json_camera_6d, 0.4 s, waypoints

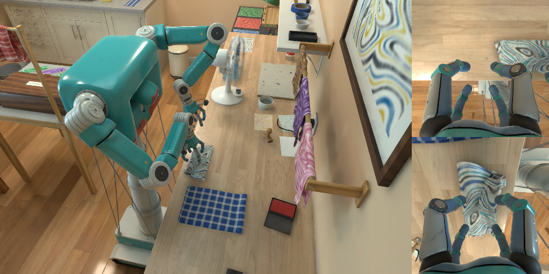R -55 86 1389, 19 74 65, -53 -48 70, 67, tips 0 -40 123, 40 0 123, 0 40 124, -40 0 123. L -40 -77 1502, 36 73 59, 50 38 -78, 50, tips 0 32 123, 32 0 123, 0 -31 123, -32 0 123. Base. Camera 2011, -1 -73 -69
{"right": {"position": [-0.055, 0.086, 1.389], "rotation": [-0.830, 0.473, -0.296, -0.525, -0.482, 0.702], "gripper": 0.067, "thumb": [0.000, -0.040, 0.123], "index": [0.040, 0.000, 0.123], "middle": [0.000, 0.040, 0.124], "ring": [-0.040, 0.000, 0.123]}, "left": {"position": [-0.040, -0.077, 1.502], "rotation": [0.789, -0.571, 0.229, 0.502, 0.382, -0.776], "gripper": 0.050, "thumb": [0.000, 0.032, 0.123], "index": [0.032, 0.000, 0.123], "middle": [0.000, -0.031, 0.123], "ring": [-0.032, 0.000, 0.123]}, "base": [0.000, 0.000, 0.000]}

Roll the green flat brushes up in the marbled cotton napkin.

{"right": {"position": [-0.025, 0.076, 1.407], "rotation": [-0.842, 0.407, -0.355, -0.536, -0.552, 0.639], "gripper": 0.081, "thumb": [0.000, -0.047, 0.123], "index": [0.048, 0.000, 0.123], "middle": [0.000, 0.048, 0.124], "ring": [-0.047, 0.000, 0.123]}, "left": {"position": [-0.015, -0.116, 1.500], "rotation": [0.792, -0.567, 0.228, 0.500, 0.387, -0.775], "gripper": 0.050, "thumb": [0.000, 0.032, 0.123], "index": [0.032, 0.000, 0.123], "middle": [0.000, -0.032, 0.123], "ring": [-0.032, 0.000, 0.123]}, "base": [0.000, 0.000, 0.000]}
